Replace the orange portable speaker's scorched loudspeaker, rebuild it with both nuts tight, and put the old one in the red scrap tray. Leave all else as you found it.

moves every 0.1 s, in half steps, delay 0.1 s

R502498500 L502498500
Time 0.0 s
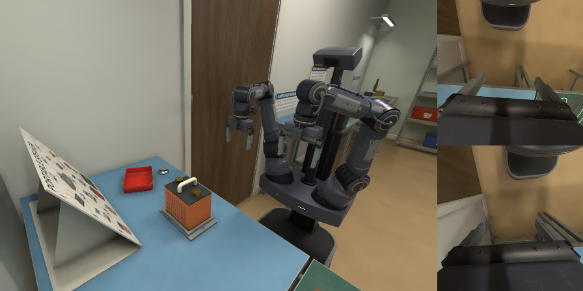C523 R527594470500600500571500429110e565539538 L570578407500600500571500429110e644539426

R502496500 L502496502
R502486500e500488500 L502486502e500488500
R502474502e500474500 L502474502e500474500
R502464502e500464500 L502464500e500464500
R502454500e500460500 L502454500e498460500
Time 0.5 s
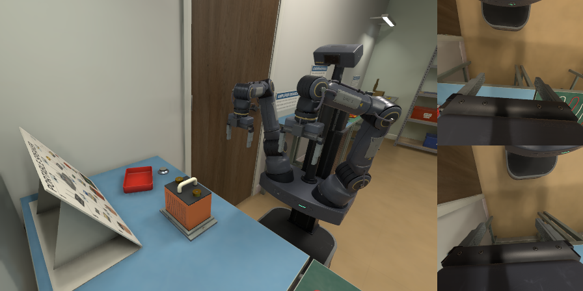C523 R527590470500600500571500429110e565536538 L570574407500600500571500429110e644537426

R502448500e500458498 L502448500e496458500
R502450500e500458498 L502450502e496460500
R502454500e498460500 L502456502e498460500
R502462502e498460500 L502462500e500460500
R502462502e500460500 L502462500e500460500
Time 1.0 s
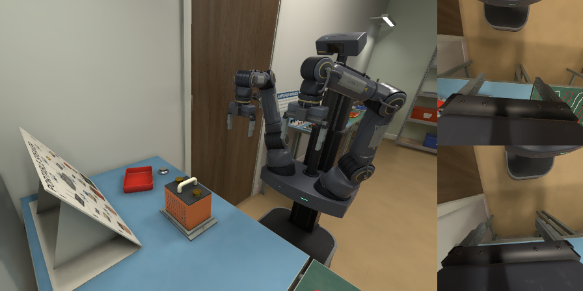C523 R527577470500600500571500429110e565525538 L570562407500600500571500429110e643525426

R502458500e500460500 L502458500e500460500
R502456500e500458500 L502456502e500458500
R502458500e500458500 L502458502e500458500
R502460500e500460500 L502460500e500460500
R502458500e500458500 L502458500e500460498
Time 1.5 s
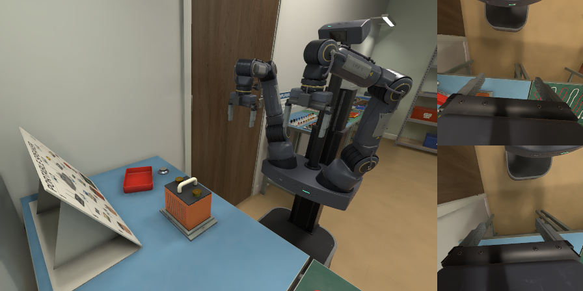C523 R527565470500600500571500429110e565511538 L570549407500600500571500429110e643512426

R502458502e500458500 L502458502e500458498
R502456502e500458500 L502458502e500458500
R502456500e500460500 L502458500e500460500
R502458500e500460498 L502458500e500460500
R502468500e500460500 L502466500e502460500
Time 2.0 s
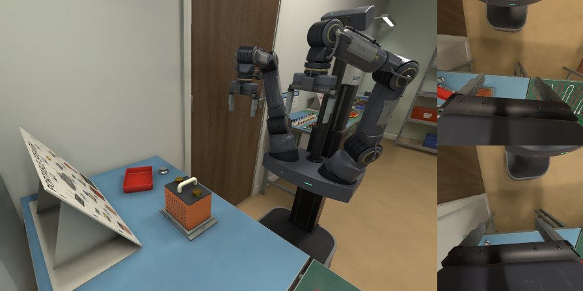C523 R527554470500600500571500429110e565502538 L570539407500600500571500429110e643503426

R502480502e500468500 L502478502e504466500
R502490502
hold
L504498500
hold
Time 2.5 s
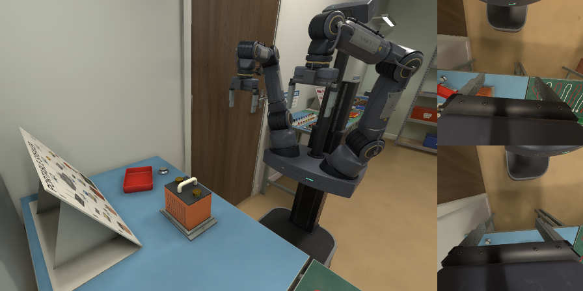C523 R527551470500600500571500429110e565496538 L570536407500600500571500430110e644496426

hold
hold
B506498500
B517493500
B530488500
B540485501
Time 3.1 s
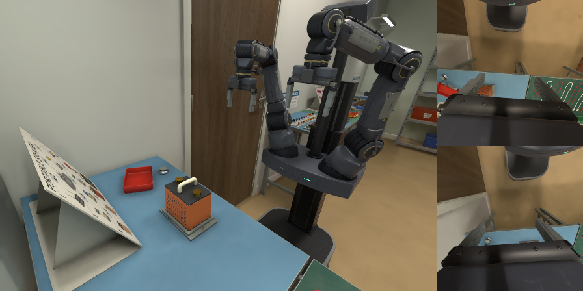C523 R521550467500600500571500429110e558496535 L564535404500600500571500429110e637496423

B549482501
L498500498 B554479501
B558478501
B558478501
B556479500
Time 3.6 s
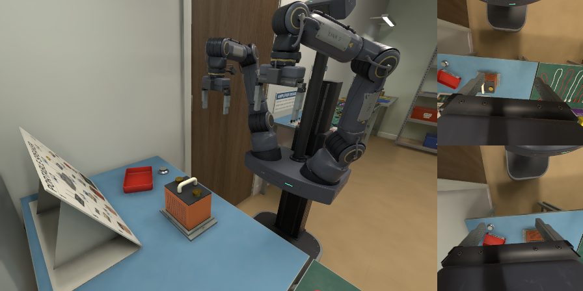C523 R495551455500600500571500430110e536496525 L538536392500600500571500430110e614496413

B550481500
B542484501
B533488501
B522492500
B509496500
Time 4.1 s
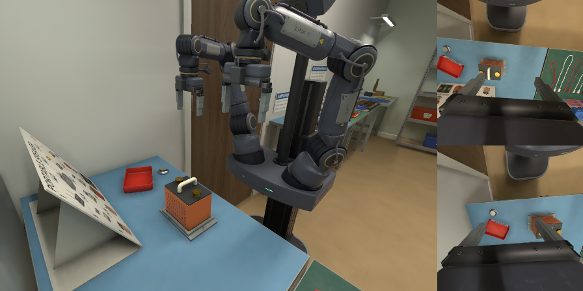C523 R472551444500600500571500430110e511496514 L515535382500600500571500430110e590496402

hold
hold
hold
hold
hold
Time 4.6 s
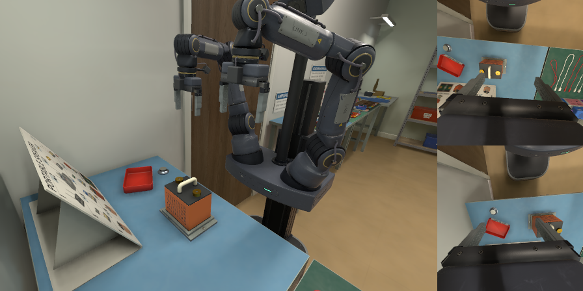C523 R471551444500600500571500430110e509496513 L515535381500600500571500430110e588496401

hold
hold
R492512492500510500460 L492516500500508500460
R478528482500520500460 L480538496500518500460
R468540472500526500460 L468556494500528500460
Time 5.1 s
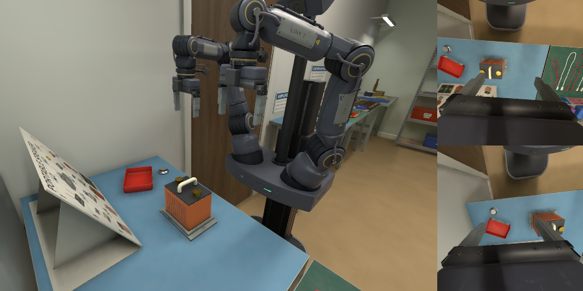C523 R469554442500600500566500425110e507496510 L512539381500600500567500425110e586497400

R464544467500532500500 L462566493500532500500
R463548465500534502460 L460570493500534500460
R461548465500536502460 L460572493500536502460
R462546467498534502460 L460570493500536502461
R462548467498534502467 L458574495500536500500
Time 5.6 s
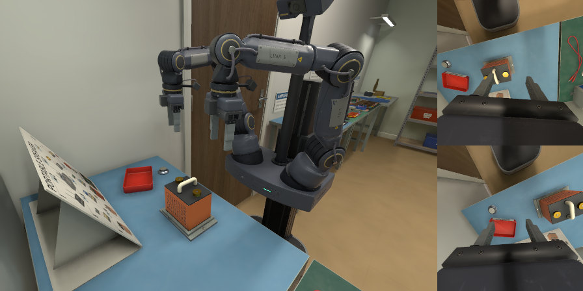C523 R458567432500600500539500408053e499498499 L501559379500600501539500408061e577501396

R462546467500534500500 L458570495500534502500
R463548465500534500500 L460570493500536502500
R464546467498532502500 L464566491498534502500
R468542470498530502500 L466560493498530502500
R476530478500524500500 L474544498500522500500
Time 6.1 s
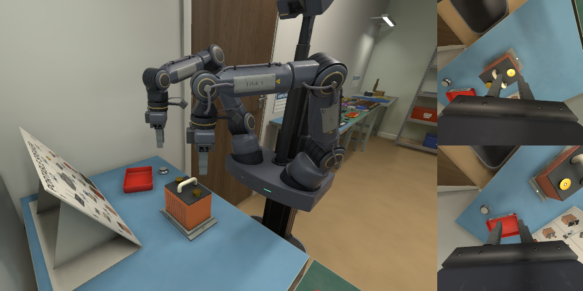C523 R448579424500600500511500401034e492502489 L490576377500600500510500401034e568507392

R484520486500516500500 L484528498500514500500
R494508494 L494512500
hold
hold
R502498500
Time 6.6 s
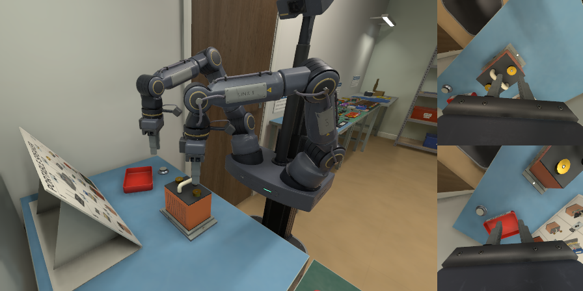C523 R445583421500600500501500400034e489504483 L487582377500600500502500400034e563510391

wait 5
R504496502 L504496500
hold
hold
hold
R502500500500540500500 L504500502500546500500
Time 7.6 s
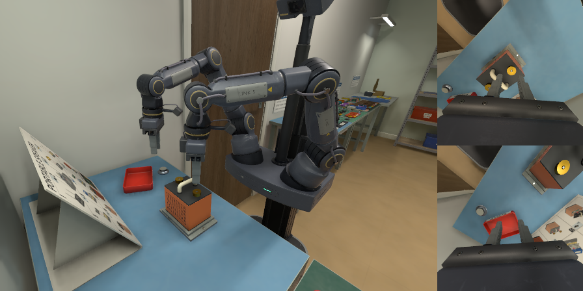C523 R445583421500600500502500400034e489504484 L487582377500600500502500400034e564510391

R504498500500580500500 L504498502500594500500
R504498500500596500500 L502498500500610500500
R502498500500596500500 L502498500500610500500
R502498502500594502500 L502500500500610500500
R502498500500596502500 L502500500500612500500
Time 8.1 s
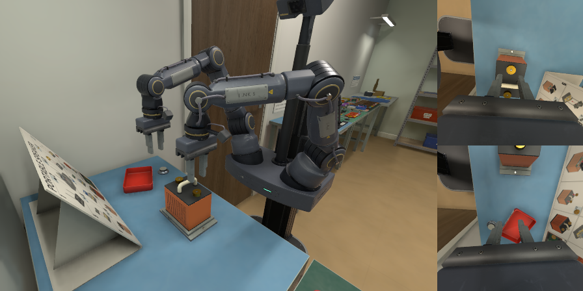C523 R445583421500600500433500425034e492503481 L487581377500600500426500433034e565512387

R502498500500596500500 L502498502500612500500
R502498500500594500500 L502498502500610500500
R502498502500594500500 L502498500500610500500
R502498502500588500500 L502498500500610500500
R502500500500556500500 L502498500500610500500
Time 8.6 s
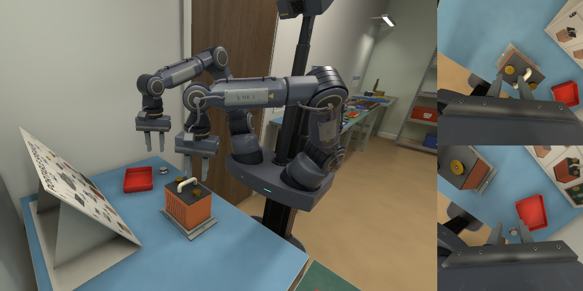C523 R446583421500600500400500505034e496502478 L487581377501600500405500531034e565515381

L502500502500612500500
L502500502500612500500
L502500500500604500500
L502498500500564500500
L502498500500524500500
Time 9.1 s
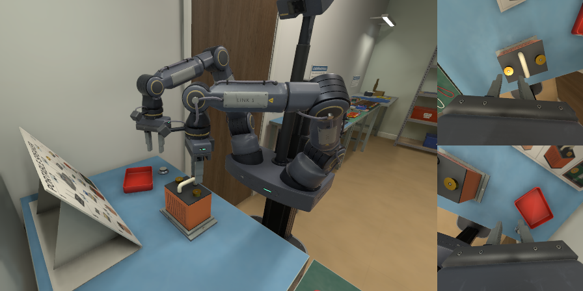C523 R446583421500600500402500521034e497502477 L487582376501600500475500597034e566519376

L502498502
R502498502
hold
hold
L504516498
L506536494
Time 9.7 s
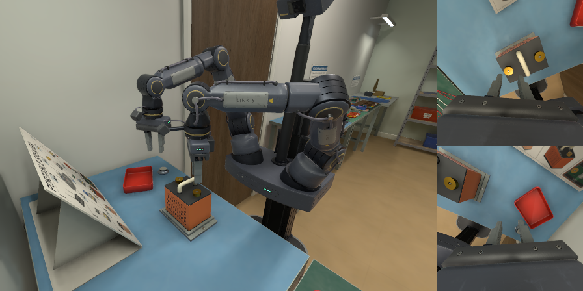C523 R446583421500600500402500521034e497502477 L487582377501600500477500597034e566519376

L504546496
L502546498
L502540500
L502530502
L502514502
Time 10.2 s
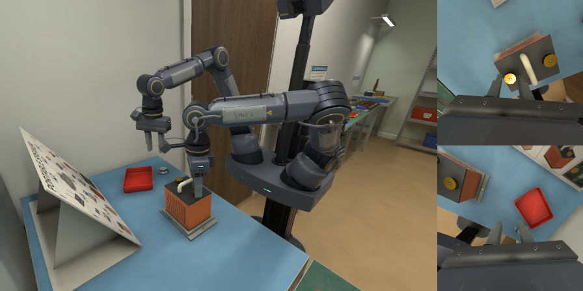C523 R445583421500600500402500521034e497502477 L488594376501600500477500597034e565522373

hold
hold
L502498500500500502483
hold
hold
hold
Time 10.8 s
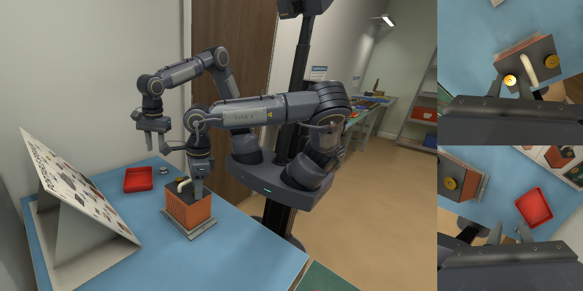C523 R446583421500600500402500521034e497502477 L488595376500600500477500597031e565522373

hold
hold
L502500502500498500500
L502500502500490500500
L502500500500484500500
L502500500500488500500
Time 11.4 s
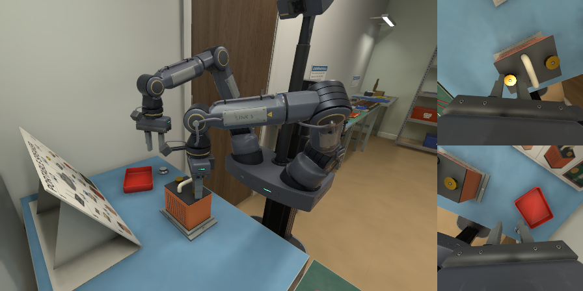C523 R446583421500600500402500521034e497502477 L488595376500600500472500596025e565522373

hold
hold
L502500500500454500500
L502500500500408500500
L502500500500392500500
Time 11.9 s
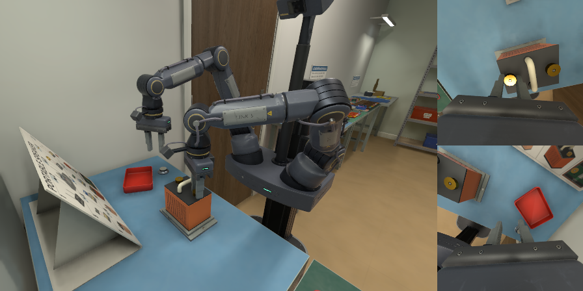C523 R446583421500600500402500521034e497502477 L488595376500600500447500585025e565521374

L502500500500392500500
L502500500500392500500e496492514
L502500500500392500500
L502500500500390500500
L504500500500392500500
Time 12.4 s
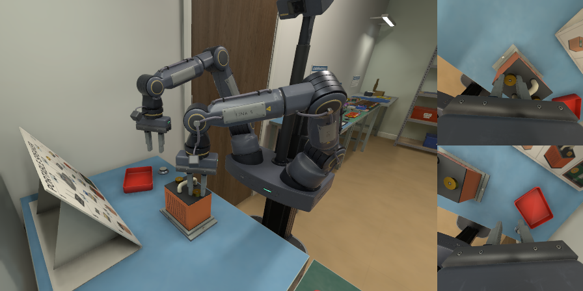C523 R445583421500600500402500521034e497502477 L488595376500600500400500499025e564518379

L504500500500392500500
L504500500500392500500
L504500500498392500500
L504500500498392500500
L504500500500392500500
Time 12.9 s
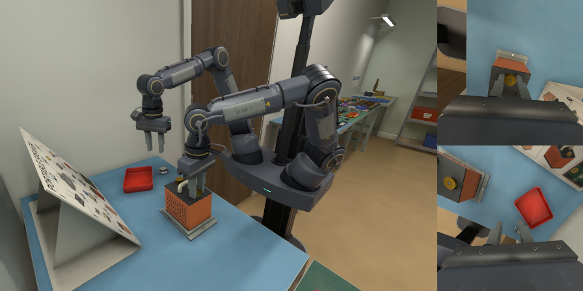C523 R445583421500600500402500521034e497502477 L488595376500600500450500414025e563514385

L504500500500392500500
L504500502498390500500
L504500502498390500500
L504500502500390500500
L504500502500390500500
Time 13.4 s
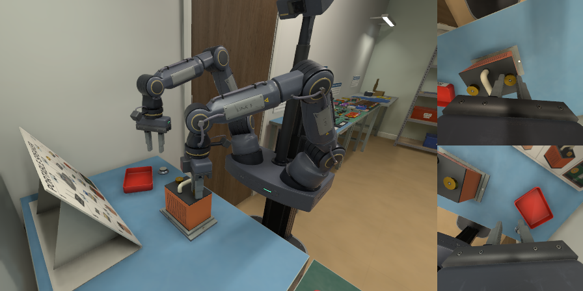C523 R445583421500600500402500521034e497502477 L488595376500600500548500412025e561511392

L504500502500390500500
L504500502500390500500
L504500502500392500500
L504500502500392500500
L502500504500392500500
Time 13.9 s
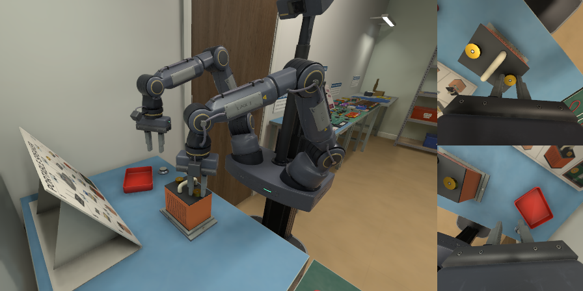C523 R445583421500600500402500521034e497502477 L488595375500600500600500497025e558510400

L502500504500392500500
L502500502500390500500
L502500502500390500500
L502500502500392500500
L502500502500392500500
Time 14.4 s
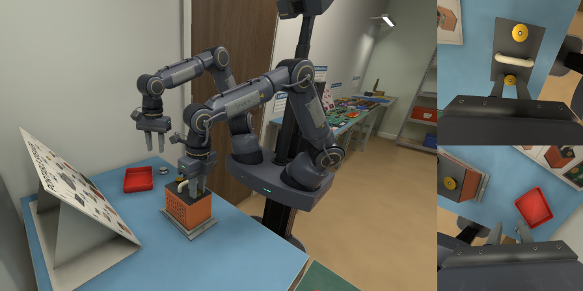C523 R446583421500600500402500521034e497502477 L488595376500600500545500589025e554509409

L502500502500392500500
L502500500500398500510
L502500500500436500507
L502500500500476500500
hold
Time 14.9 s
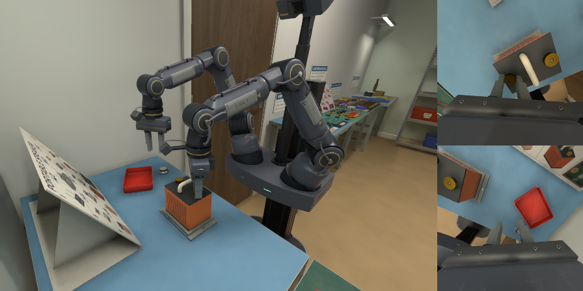C523 R445583421500600500402500521034e497502477 L488594376500600500478500598025e552510415

hold
hold
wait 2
L502498500500548500500
L502498500500594500500
L502498500500610500500
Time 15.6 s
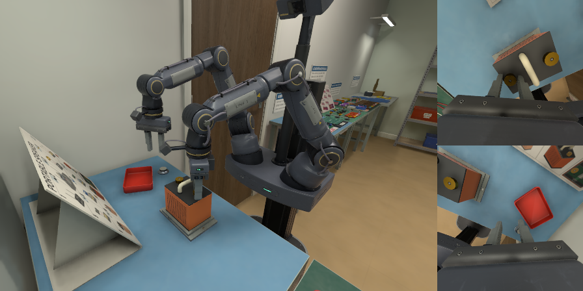C523 R445583421500600500402500521034e497502477 L488595376500600500492500600032e552510414

L502498502500610500500
L502500500500610500500
L502500500500608500500
L502498500500612500500
L502498502500612500500
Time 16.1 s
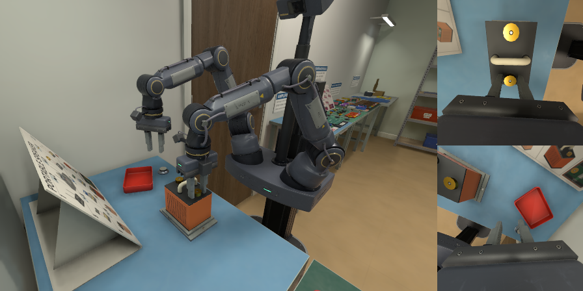C523 R445583421500600500402500521034e497502477 L488595376500600500581500559032e556509406

L502498500500610500500
L502498500502610500500
L502498500502608500500
L502500502500610500500
L502500502500612500500
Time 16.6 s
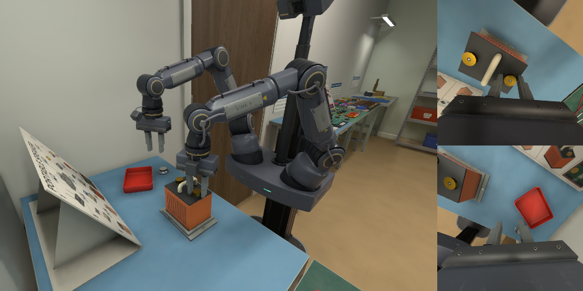C523 R445583421500600500402500521034e497502477 L488595376500600500591500459032e559510397

L502498500500612500500
L502498500500608500500
L504498502500608500500
L504498502500610500500
L502498500500612500500
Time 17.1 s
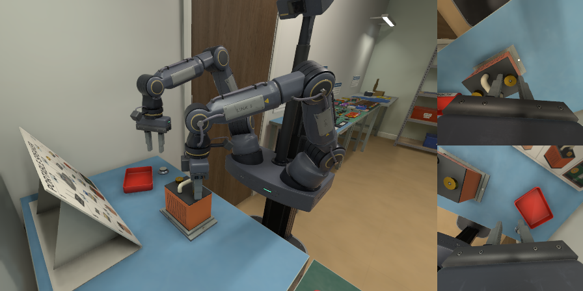C523 R445583421500600500402500521034e497502477 L488595376500600500511500401032e561512390

L500500500500608500500
L502500502500608500500
L502498502500612500500
L502498500500612500500
L502500500500610500500
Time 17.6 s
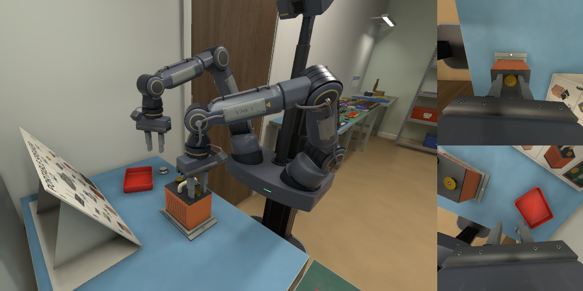C523 R445583421500600500402500521034e497502477 L488595376500600500419500442032e563515384

L502500502500612500500
L502498502500610500500
L502498500500610500500
L502498500500610500500
L502498500500612500500
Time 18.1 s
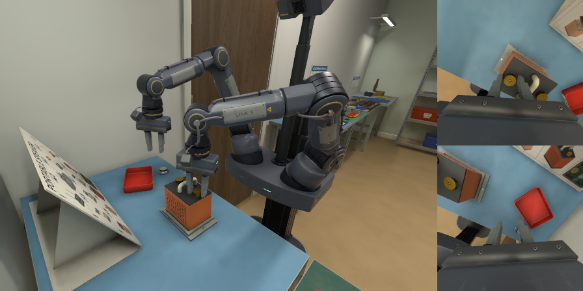C523 R446583421500600500402500521034e497502477 L488595376500600500413500550032e565520376

L502500502500610500500
L502500502500604500500
L502498500500564500500
L500498500500522500500
hold
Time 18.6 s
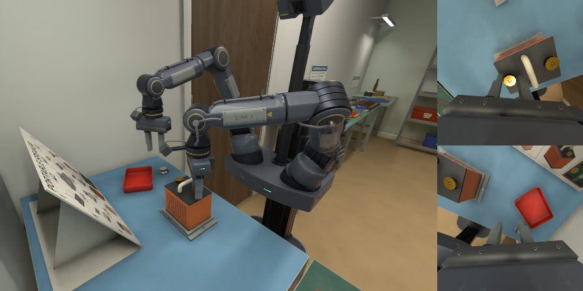C523 R446583421500600500402500521034e497502477 L488595376500600500476500597032e565523373

L502500502500500500489
hold
hold
hold
hold
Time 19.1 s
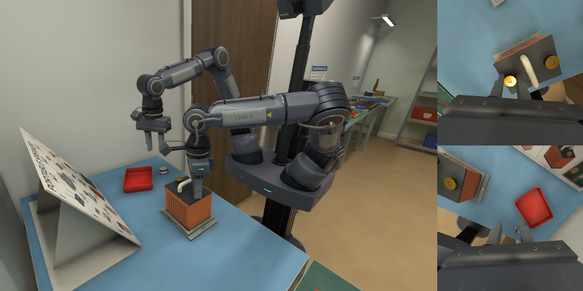C523 R446583421500600500402500521034e497502477 L488595376500600500476500597025e565523373

hold
L502498502500500500495
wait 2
L502498502500454500500
L502498502500406500500
L502498502500390500500
L502498502500392502500
L502498502500390502500
